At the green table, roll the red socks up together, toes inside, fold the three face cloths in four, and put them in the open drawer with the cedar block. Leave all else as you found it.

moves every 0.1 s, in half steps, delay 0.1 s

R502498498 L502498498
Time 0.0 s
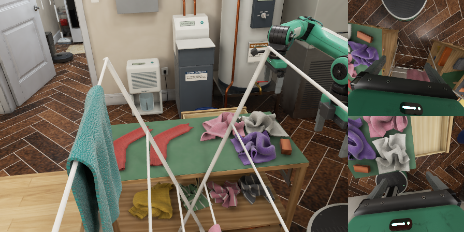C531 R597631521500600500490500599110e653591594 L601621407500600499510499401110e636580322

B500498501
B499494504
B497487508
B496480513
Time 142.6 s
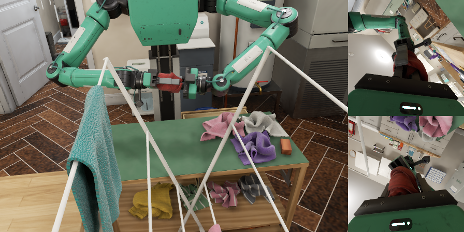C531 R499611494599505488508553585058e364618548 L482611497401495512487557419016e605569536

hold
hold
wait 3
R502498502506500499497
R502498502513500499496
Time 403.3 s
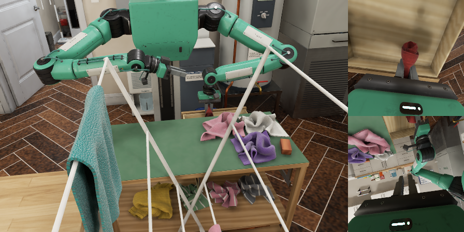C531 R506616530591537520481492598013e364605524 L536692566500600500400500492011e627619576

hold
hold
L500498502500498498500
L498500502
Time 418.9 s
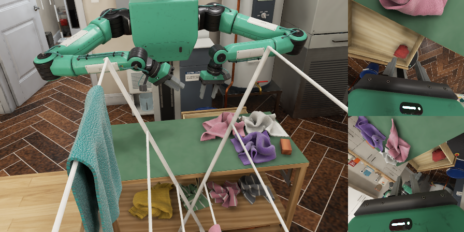C531 R501625512574565514437561548026e368598519 L532655545481598502409483463052e632598571

R497510483474480507500 L521474470505476495500
R497510483474480505500 L521474470505476497497
R497510483474478507500 L521474470503474496500
R497510485476478507500 L521476470503474495497
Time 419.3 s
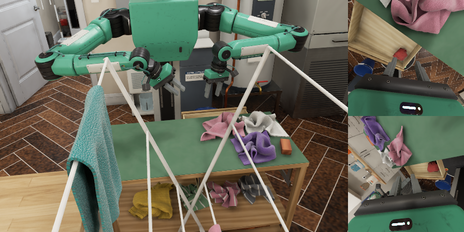C531 R501628508569572511428565524027e371596517 L537650538484599502417488446049e632595571

R497510485478478508500 L521478468503472495500
R497510483478478508503 L521480466503472495500
R497510483478478508500e517488489 L521482466503474496500
R499510485478476506500e514490491 L519486469503474496497
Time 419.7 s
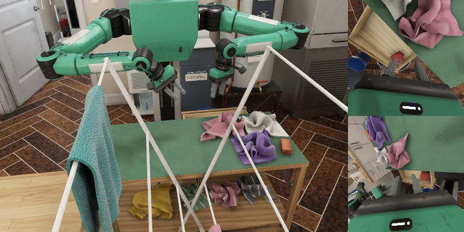C531 R501630504563577510422563500030e374594515 L542646530487599501430492429048e633593570

R499510484478476506500e516494491 L518488471503476496500
R497510483478476508500e518490490 L518492471503478496500
R499510484480476508500 L516496473501480496500
R501510486480474508503 L513496474501480496500
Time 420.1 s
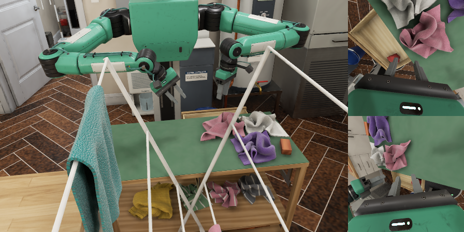C531 R501633500557582508422557476030e378592513 L546644524490599501443495418045e632592570

R501512486480474508500 L513496474501480496500
R501512484482474509500 L515498475501482496496
R503512484482474509500 L515500475501482496500
R503512484482474509500 L513498474500482498500
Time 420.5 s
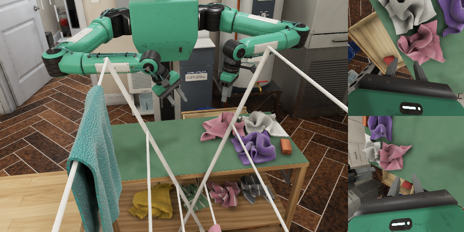C531 R501636496550586507425547453033e382591511 L550644518492600501455497411041e632591568

R503510486484474509500 L513498474500482498500e496494491
R503512484484474509503 L513500474501482496500
R505512485484472509500 L513500476501484496500
R505512485486472509500 L513500476500484498497
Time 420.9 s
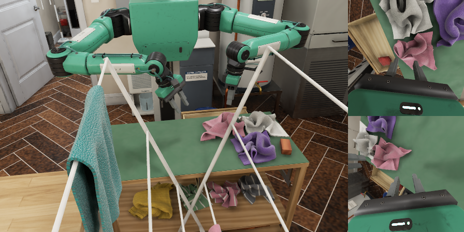C531 R503639493543590505434535433036e388590509 L553645512494600501467499406041e631591567

R507512485486472507500 L513500476500484498500
R507512487486472507500 L511500476501484496500
R507514485486472509500e531490490 L511502476501484496500
R509514486486472509500 L511502476498484498500
